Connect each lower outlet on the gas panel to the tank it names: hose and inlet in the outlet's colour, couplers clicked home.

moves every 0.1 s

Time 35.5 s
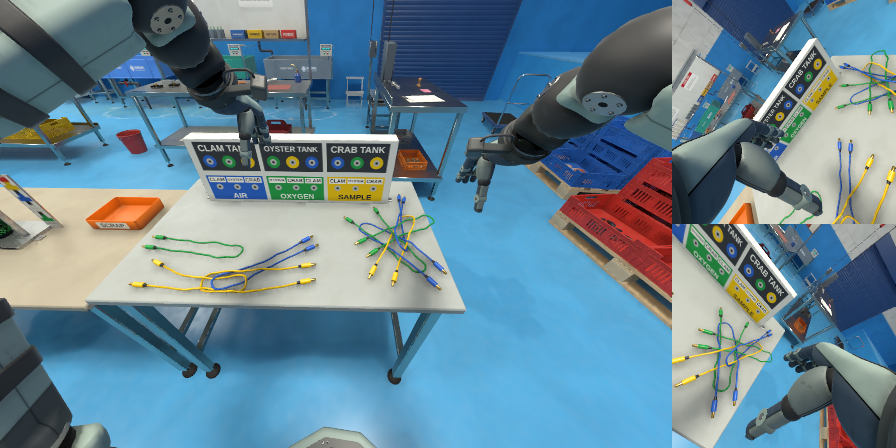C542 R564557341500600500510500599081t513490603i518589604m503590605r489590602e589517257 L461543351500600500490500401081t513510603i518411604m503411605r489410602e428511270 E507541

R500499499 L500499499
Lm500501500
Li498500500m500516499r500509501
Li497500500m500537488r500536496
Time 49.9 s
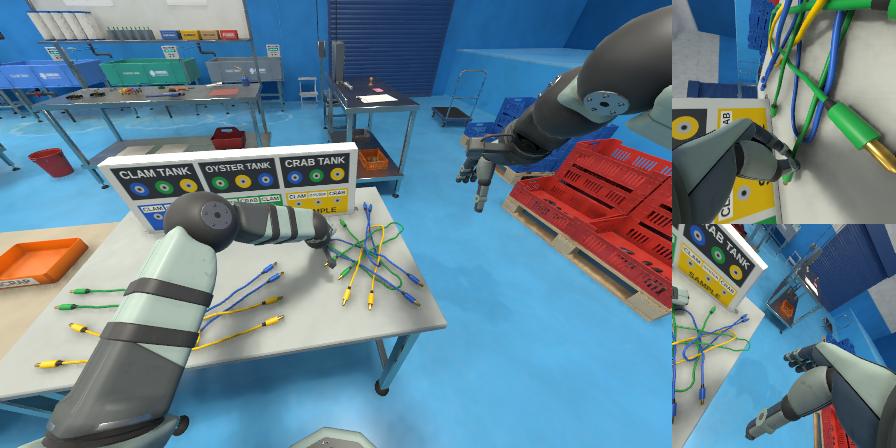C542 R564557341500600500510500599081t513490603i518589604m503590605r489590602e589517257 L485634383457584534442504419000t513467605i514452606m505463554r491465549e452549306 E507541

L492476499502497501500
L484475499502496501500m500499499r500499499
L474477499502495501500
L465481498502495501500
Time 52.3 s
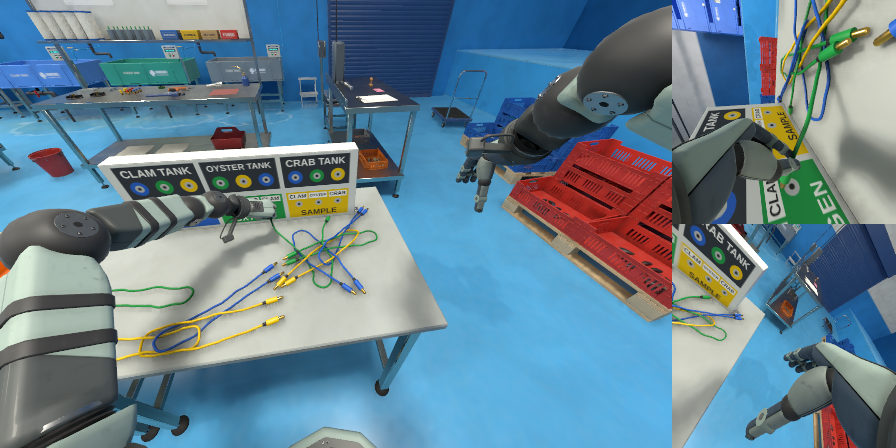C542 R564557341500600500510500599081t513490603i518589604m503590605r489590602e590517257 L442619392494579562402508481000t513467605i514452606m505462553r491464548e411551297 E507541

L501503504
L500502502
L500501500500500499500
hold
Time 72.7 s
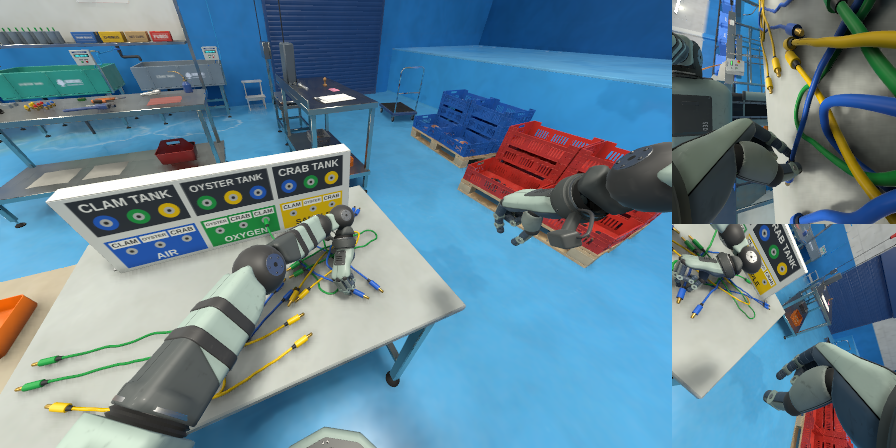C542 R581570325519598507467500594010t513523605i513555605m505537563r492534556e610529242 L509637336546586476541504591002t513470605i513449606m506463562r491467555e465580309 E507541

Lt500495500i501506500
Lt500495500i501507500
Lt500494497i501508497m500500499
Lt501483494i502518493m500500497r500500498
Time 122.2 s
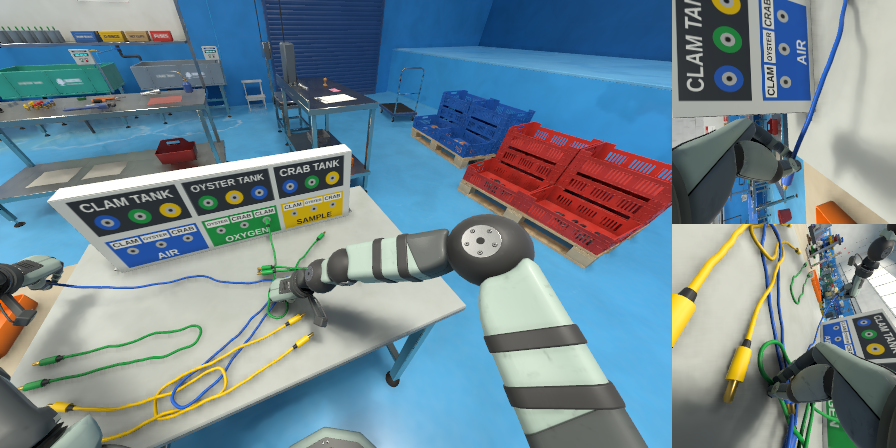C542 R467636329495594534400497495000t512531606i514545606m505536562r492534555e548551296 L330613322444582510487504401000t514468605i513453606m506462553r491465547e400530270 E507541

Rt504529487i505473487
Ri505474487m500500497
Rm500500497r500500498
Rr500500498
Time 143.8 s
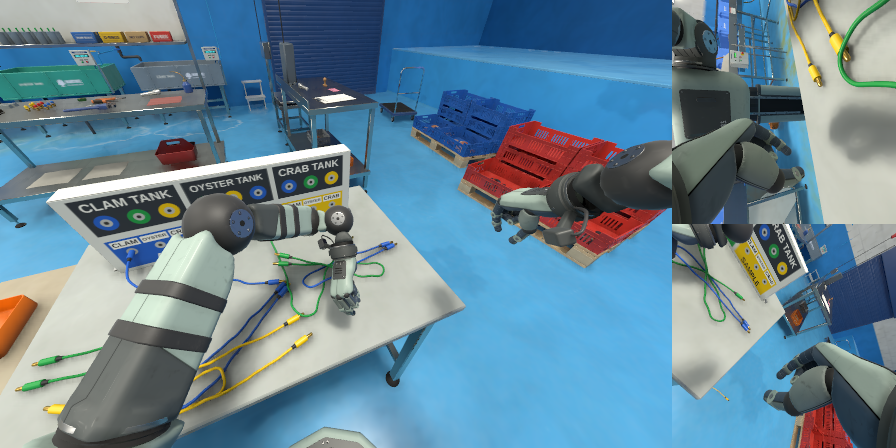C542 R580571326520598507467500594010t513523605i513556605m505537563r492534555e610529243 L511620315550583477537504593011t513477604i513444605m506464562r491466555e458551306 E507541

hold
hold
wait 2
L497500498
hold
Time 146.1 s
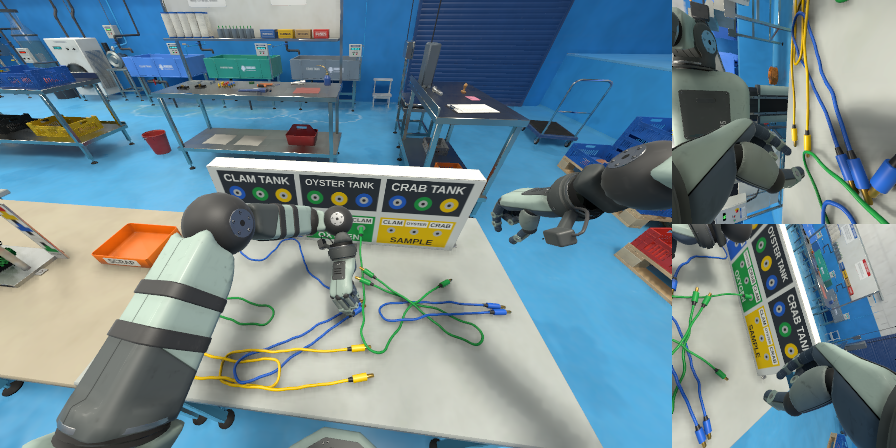C542 R580571326520598506467500594010t513523605i513556605m505537563r492534555e610529242 L510621315550583477537504593011t513477604i513444605m506464562r491466555e459550305 E507541

hold
hold
hold
hold
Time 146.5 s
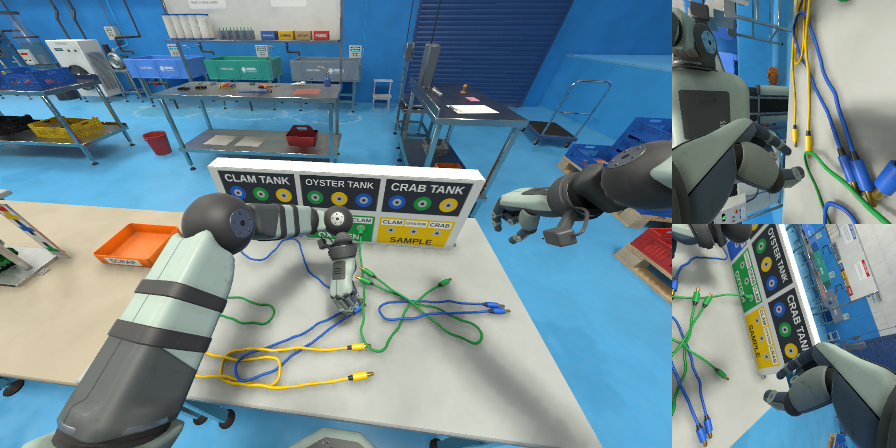C542 R580571327520598507467500594010t513523605i513556605m505537563r492534555e610529243 L510621315550583477537503593011t513477604i513444605m506464562r491466555e458550307 E507541

hold
hold
L498499501
L497499505
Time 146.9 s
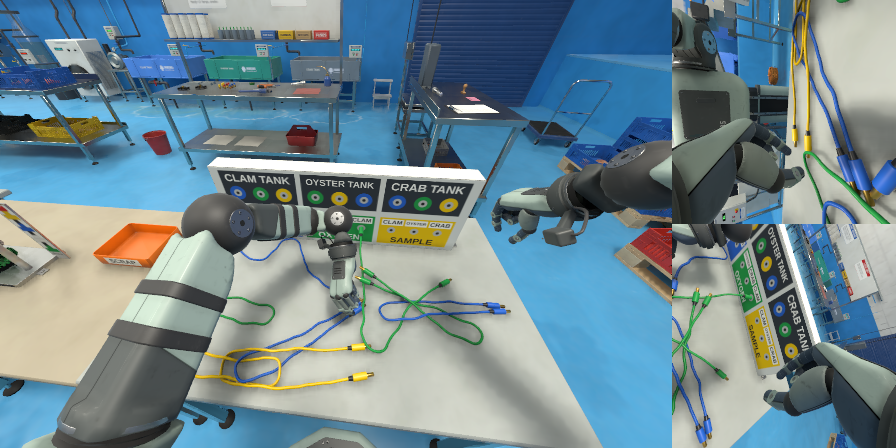C542 R580571326520598507467500594010t513523605i513556605m505537563r492534555e610529243 L510621316550583477537503593011t513477604i513444605m506464562r491466555e458551307 E507541

L494499512
L492499519
L489499526
L488499529500501499500
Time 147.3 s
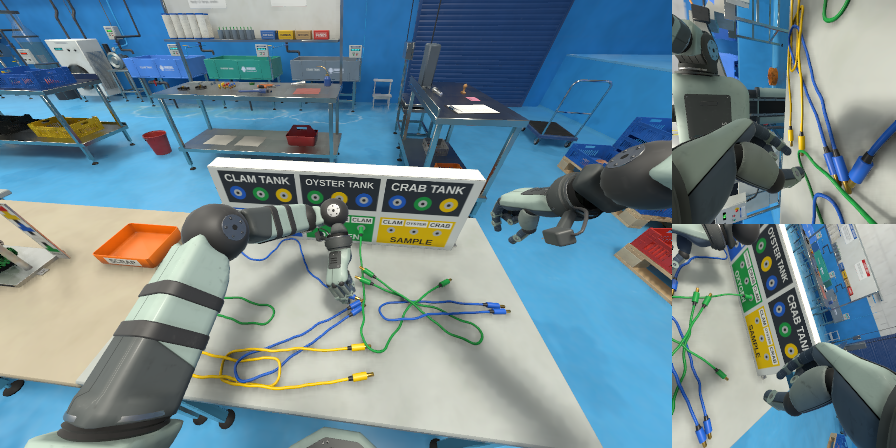C542 R580571326520598507467500594010t513523605i513556605m505537563r492534555e610529243 L507620324550583477537504593011t513477604i513444605m506464562r491466555e453558309 E507541

L489503527
L491508522
L494511514
L496511508e505510502
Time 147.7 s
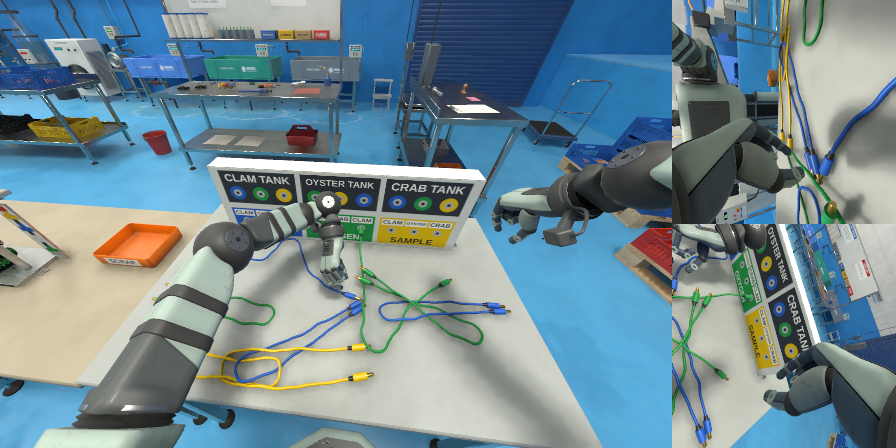C542 R580571326520598507467500594010t513523605i513556605m505537563r492534555e610529242 L503624334551583476538504593011t513477604i513444605m506464562r491466555e453568311 E507541

L498509503e505505499
L499506500
L499504498
hold
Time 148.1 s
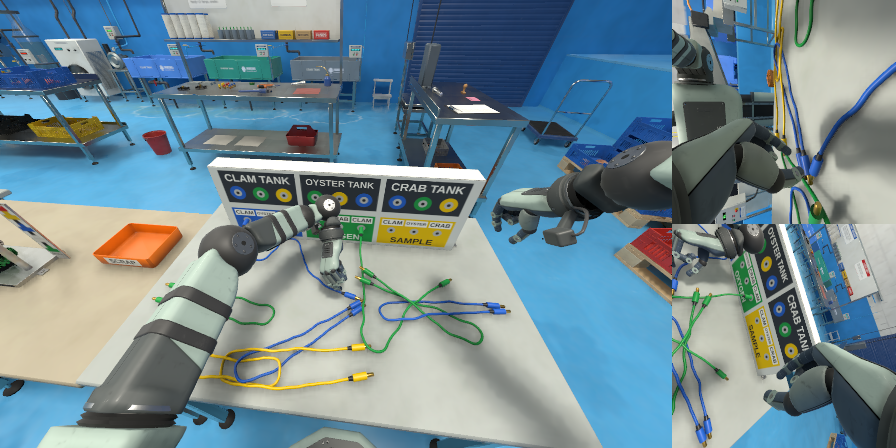C542 R580571326520598507467500594010t513523605i513556605m505537563r492534555e610529242 L503627335551583476538503593011t513477604i513444605m506464562r491466555e454569311 E507541

hold
hold
L499503499500499499500
L499509499500498499500
L499515499499497499500
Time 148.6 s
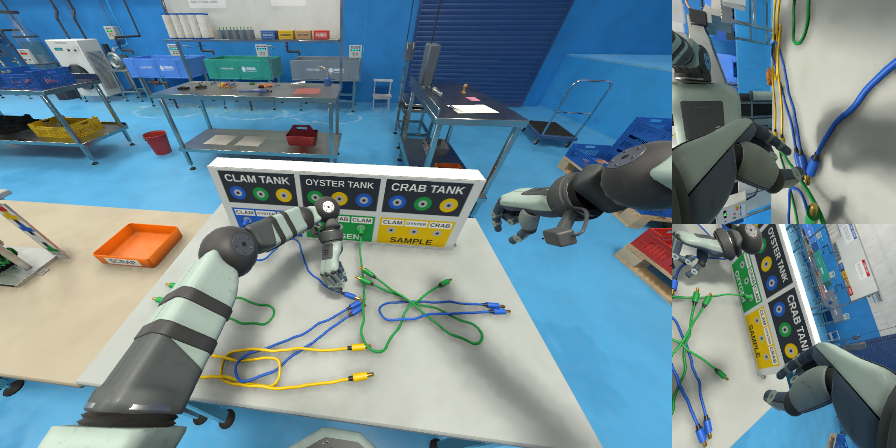C542 R580571326520598507467500594010t513523605i513556605m505537563r492534555e610529243 L503629335551583477536503593011t513477604i513444605m506464562r491466555e453570311 E507541

L499519499499497499500
L499519498500498499500
L499515498
L499509499
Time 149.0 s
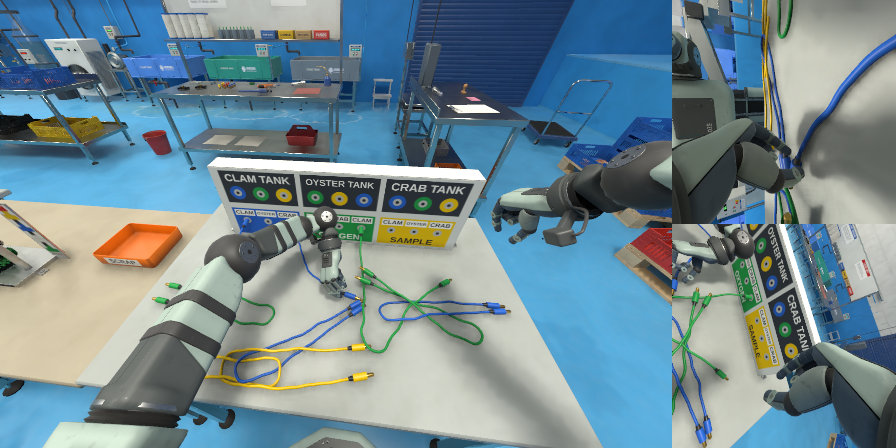C542 R580571326520598507467500594010t513523605i513556605m505537563r492534555e610529242 L503636335553582478534503594011t513477604i513444605m506464562r491466555e454575311 E507541

L499505499
hold
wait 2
L499500498
L499502498
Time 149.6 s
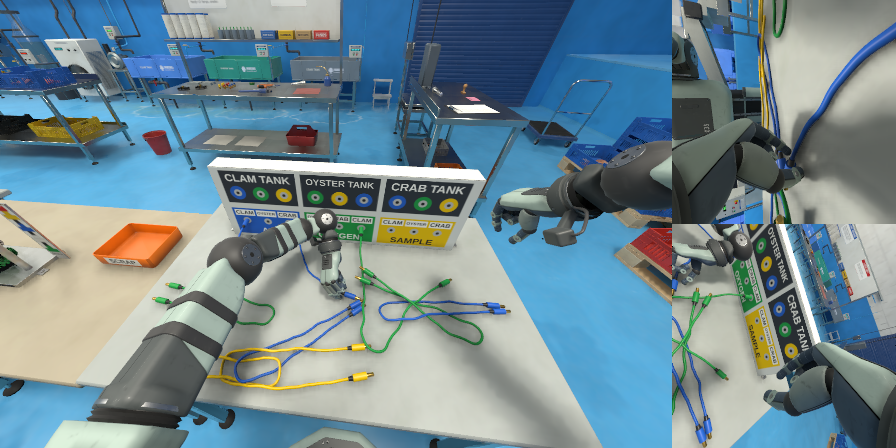C542 R580571326520598507467500594010t513523605i513556605m505537563r492534555e610529243 L503638335553582478534503594011t512477604i513444605m506464562r491466555e454577311 E507541

L499503498
L499499498
Lt502500501
hold
hold
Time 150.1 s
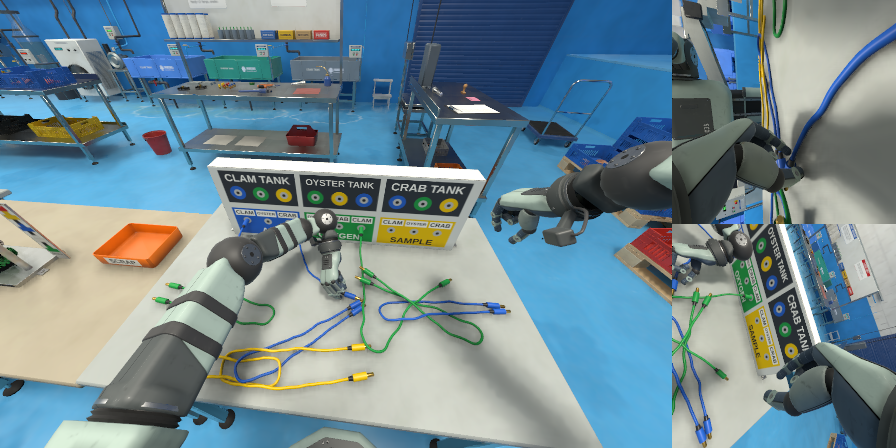C542 R580571326520598507467500594010t513523605i513556605m505537563r492534555e610529243 L503638335553582478534503594011t512477605i513444605m506464562r491466555e454576311 E507541

Lt501500500
hold
Lt501497500
Lt500494500i500504501
hold
Lt501494500i501505500
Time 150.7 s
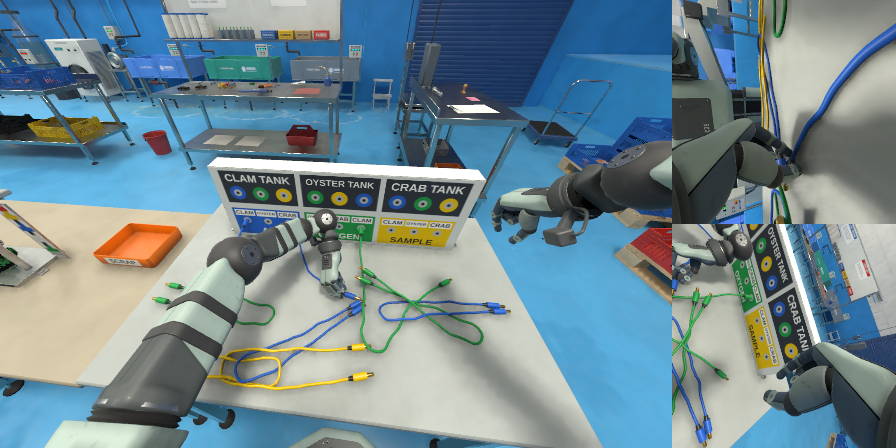C542 R580571326520598507467500594010t513523605i513556605m505537563r492534555e610529242 L503638335553582478534503594004t512472605i513447606m506464562r491466555e454576311 E507541

Lt501494500i501507500
Lt501494500i501507500
Lt501494500i501507500
Lt501493498i501508498
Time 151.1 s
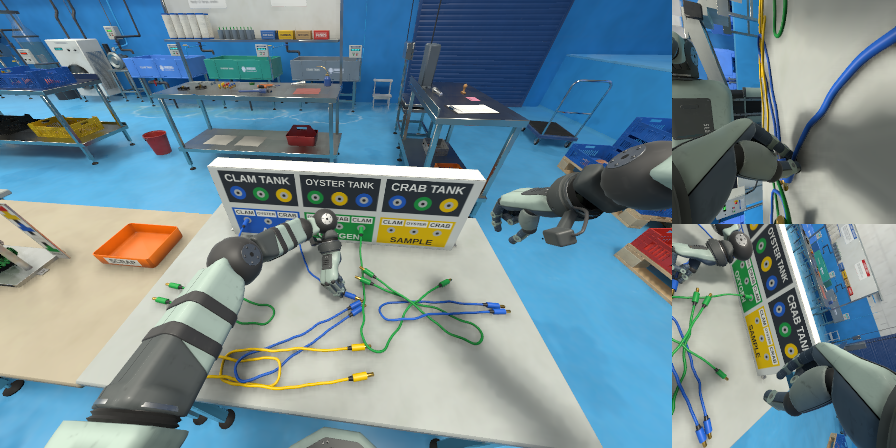C542 R580571326520598507467500594010t513523605i513556605m505537563r492534555e610529243 L503638335553582478534503594000t512469606i514452607m506464562r491466555e454576311 E507541

Lt502484494i503517493m500500498r500499498
Lt503475490i504525489m500500497r500500497
Lt503472489i504525488
Lm500500497r500500498
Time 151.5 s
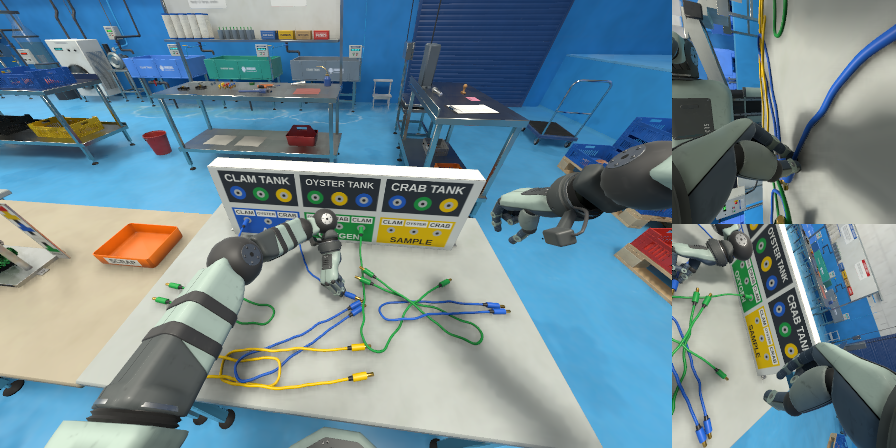C542 R580571326520598507467500594010t513523605i513556605m505537563r492534555e610529243 L503638335553582478534503594000t512468605i514453606m506464560r491466553e454576311 E507541

Lt502476491i503523490m500500497r500500498
Lt503475489i504525488r500500498
Lt503474489i504527488m500500497r500500498
Lr500500498
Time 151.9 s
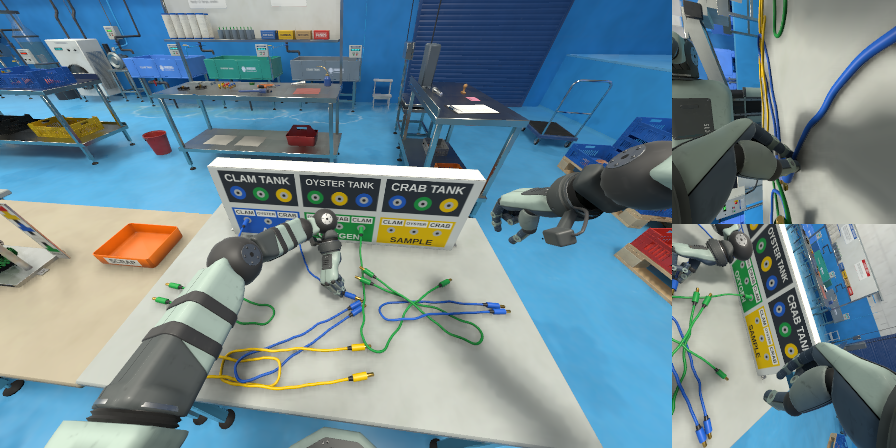C542 R580571326520598507467500594010t513523605i513556605m505537563r492534555e610529243 L503638335553582478534503594000t512468606i514453606m506463556r491466550e454576311 E507541

Lt503478491i504523490m500500497r500499498
L499497499t502481493i503519493r500499498
L499494499500499500500t502483494i503517494m500499498r500499498
L498486500500497499500t502484495i503516494
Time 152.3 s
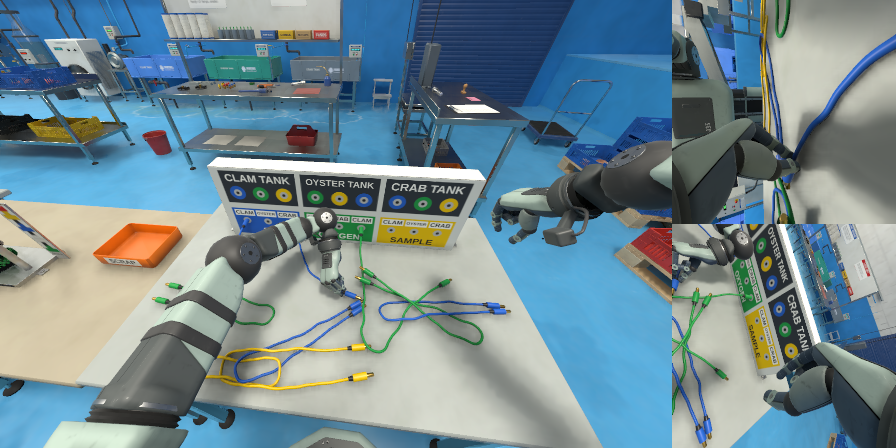C542 R580571326520598507467500594010t513523605i513556605m505537563r492534555e610529242 L503636335553582479533504594000t511468606i513453606m506463553r491465548e454576311 E507541

L495479500500494498500m500499499r500499499
L492470502500489496500t502484495
L490464503500484494500
L487458505500480492500t502484494i502519493
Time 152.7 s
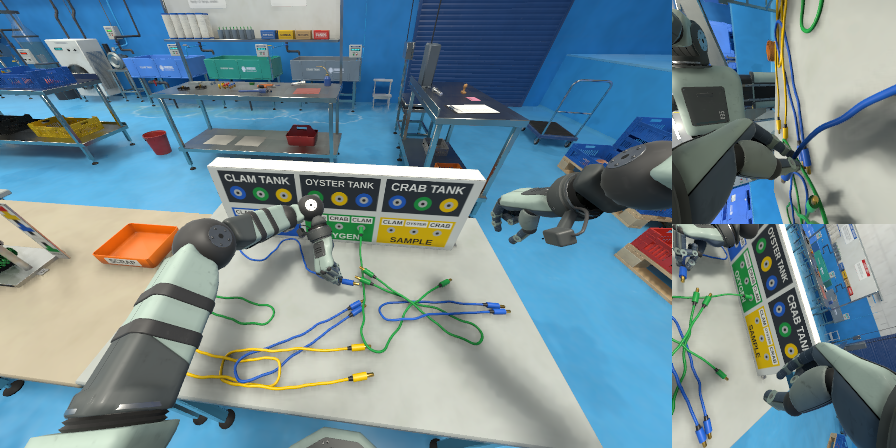C542 R580571326520598507467500594010t513523605i513556605m505537563r492534555e610529242 L500623337561578489515502599000t512467606i515452607m506462553r491464547e445566310 E507541

L485455506500477491500
L484454506500475490500t502482493i503521492
L484452506500475490500t502485495i503517494
L481453506501475491500
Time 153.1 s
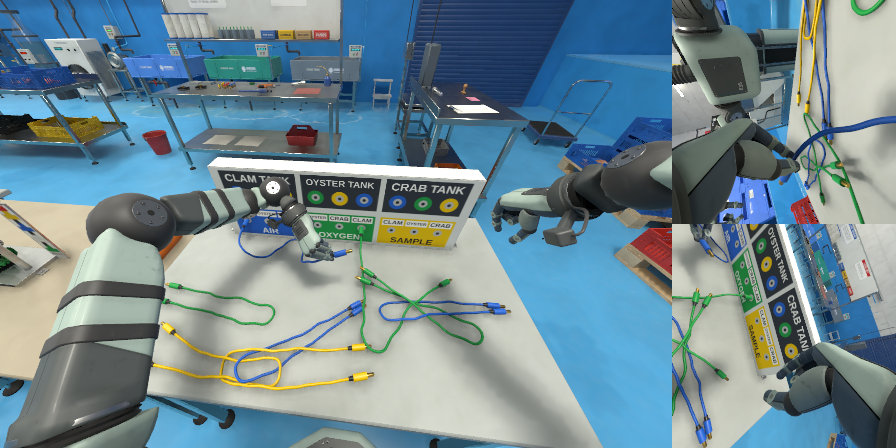C542 R580571326520598507467500594010t513523605i513556605m505537563r492534555e610529242 L494603341571569514479502598000t511468606i513452607m506462553r491464547e430549304 E507541

L476452506502474492500
L471452505503475493500
L467451505504475494500
L464450506505474495500t502484494i503518493
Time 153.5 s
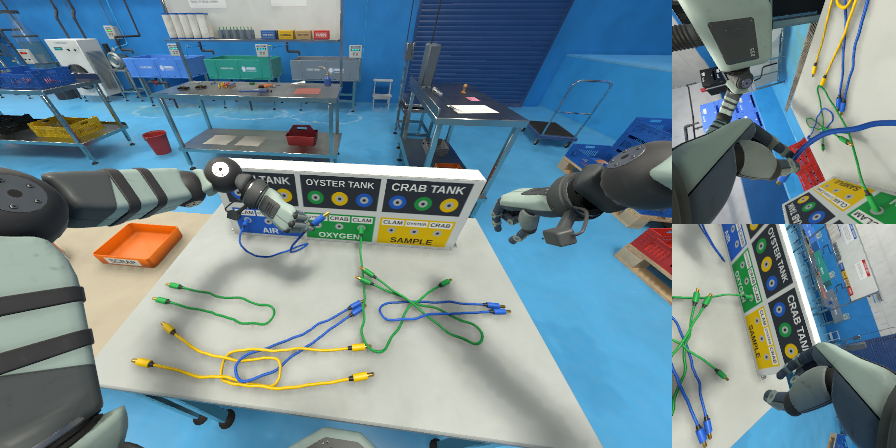C542 R580571326520598507467500594010t513523605i513556605m505537563r492534555e610529243 L481582345566561544444501583000t511468606i513452607m506462553r491464547e417531289 E507541

L463451506505474495500e474472453
L462450506505474495500e476477452
L463453506505475496500t502482493i502520492e483482455
L469460505505479497500t502479492i502523491
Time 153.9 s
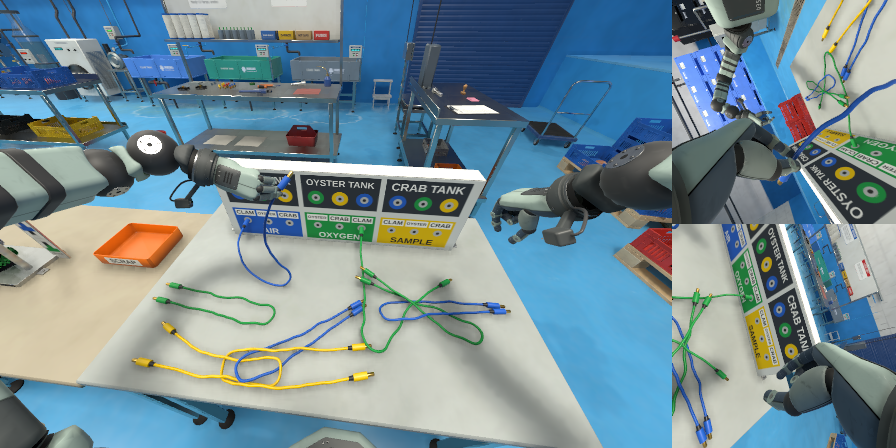C542 R580570327520598507467500594010t513523605i513556605m505537563r492534555e610529243 L465561349548553570417500556000t511467605i513452607m506462553r491464547e408521268 E507541

L475467504504483497500t502482493i502520492
L479471505503485498500t502485495i503517494e506486479
L475470506503483498500e533474488
L467463506505480497500e551469493
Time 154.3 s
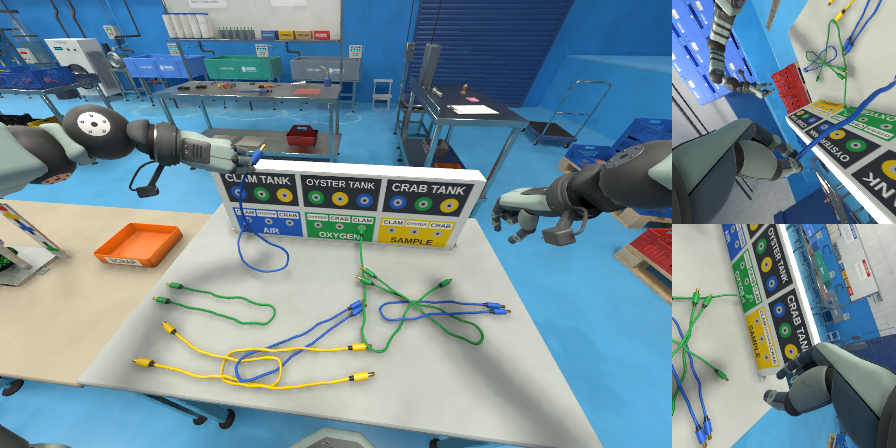C542 R580570327520598507467500594010t513523605i513556605m505537563r492534555e611529243 L453548352530548582406501534000t514470606i519455606m506462553r491464547e413513258 E507541

L461458503506480497500e547477495
L455460502506481498500t500480493i497515494e531487497
L449464502506482498500t500478492i497517493e515494498
L445469502506483499500t501476491i499520491e502499499
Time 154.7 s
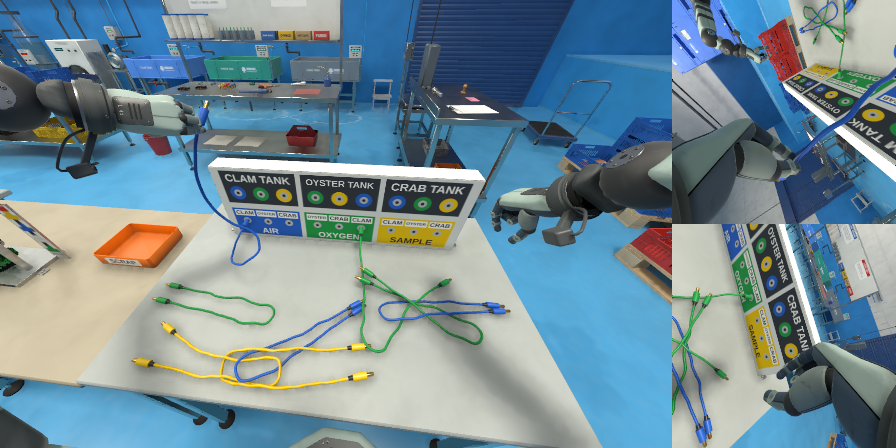C542 R580571327520598507467500594010t513523605i513556605m505537563r492534555e610529243 L432531354508540592400502508000t510469606i514455606m506462553r491464547e426507257 E507541

L443471502506485500500t504477492i503520492e494502499
L443472502506485500500t503483495i502515495e488504500
L447476502506486500500e485506501
L453484503505489500500e483508503
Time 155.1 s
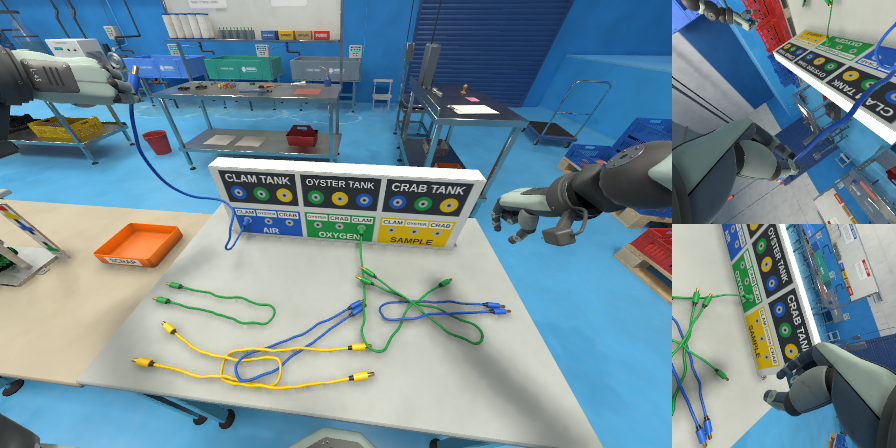C542 R580570327520598507467500594010t513523605i513556605m505537563r492534555e610529243 L409520355488532594401502487000t511469606i514454606m506462553r491464547e422508256 E507541

L463497505502493500500
L474512507
L486528509499501500500
L498542511497506500500e485514515
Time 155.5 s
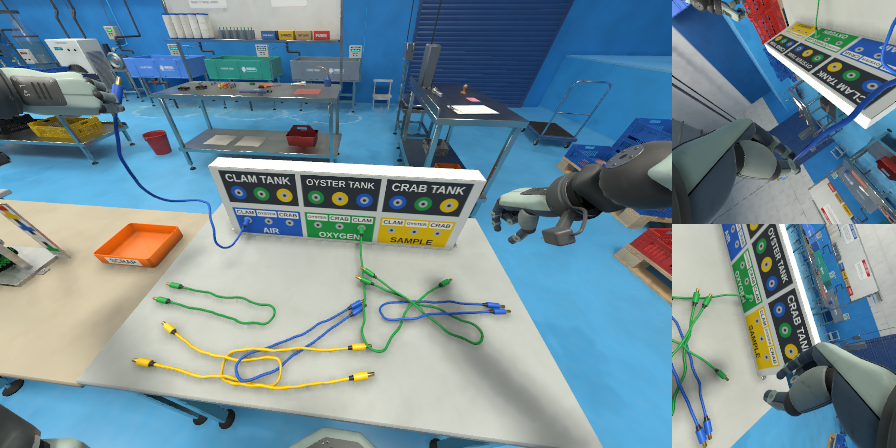C542 R580571327520598507467500594010t513523605i513556605m505537563r492534555e610529243 L399528358486532594401502485000t511469606i515454606m506462553r491464547e415512259 E507541

L506551513495509500500e481517516
L509555513495510499500e480520516
L510554512495509499500e483521519
L513553511495508499500e485521519
